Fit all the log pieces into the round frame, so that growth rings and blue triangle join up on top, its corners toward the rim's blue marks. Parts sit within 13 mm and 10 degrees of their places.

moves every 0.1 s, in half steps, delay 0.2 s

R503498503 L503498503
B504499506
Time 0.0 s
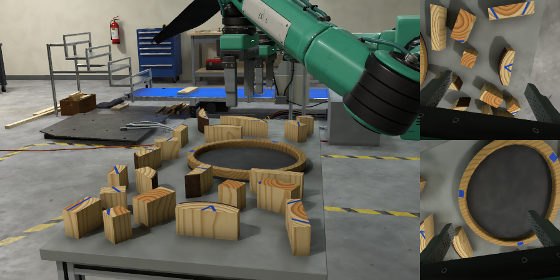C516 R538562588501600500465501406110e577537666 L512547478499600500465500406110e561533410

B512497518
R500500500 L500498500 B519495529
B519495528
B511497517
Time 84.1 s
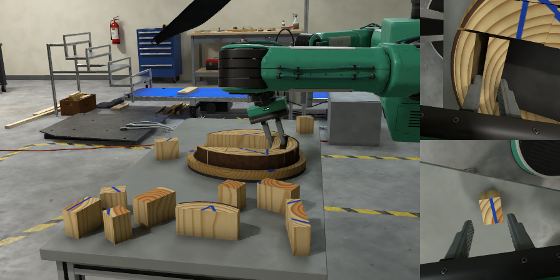C516 R584590661500600499517499401051e660536714 L545600573526596494406527522023e515533486

L503500497
L503488497
L503468497
L487450487502502501500
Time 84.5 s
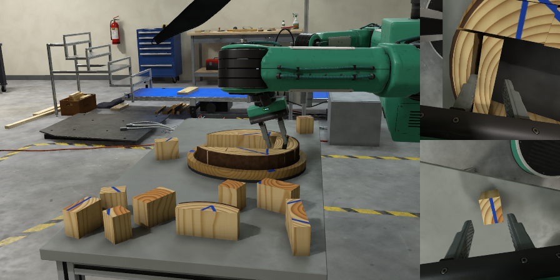C516 R584590661500600499517499401051e660536714 L545600573526596495406526522038e515533486

L462440464502504501500
L433450440502504504500
L413472421501506506500
L402492412502506507500
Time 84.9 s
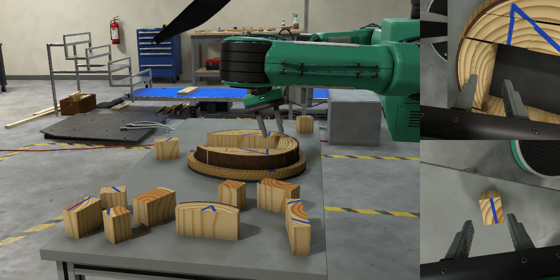C516 R584590661500600499517499401051e660536714 L539590569525597495406525524037e516529481

L399498412502506507500e522502422
L397500411502508507500e524498429
L399498412501508508500e524496439
L399500409501506508500
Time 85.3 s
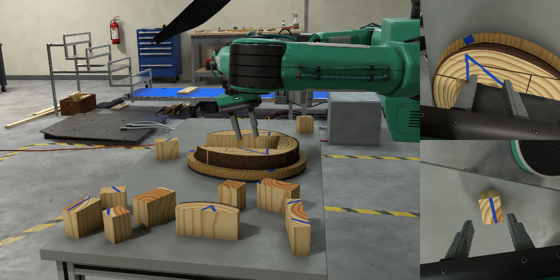C516 R583589661500600499517499401051e660536714 L519588551520598496406521528037e520528464

L396500409501506508500
L397500411502506507500
L399500412502508507500e518502466
L397500411501508508500e514502473
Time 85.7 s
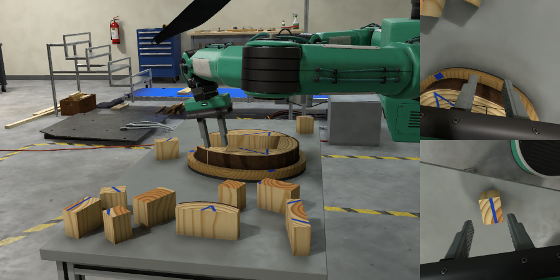C516 R584590661500600499517499401051e660536714 L497588533515599496407516533037e525529451

L397498411501506508500e511504480
L397500411502506507500e504506493
L396500412504506508500e501502498
L396498412502506510500
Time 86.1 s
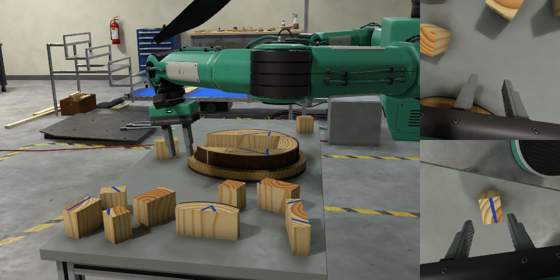C516 R584590661500600499517499401051e660535714 L475588515511599497408511538037e528529445

L398498413502508510500
L398498413501508508500
L396500415501506508500
L401498419502506510500e472502550
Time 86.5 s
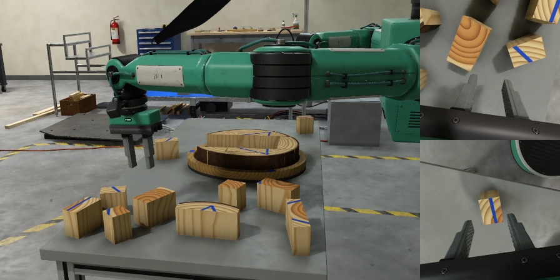C516 R584589661500600499517499401051e660536714 L453588496506600499410506543037e528531445

L409498425504506508500
L424496438501506508500
L443500453
L463498472499502504500
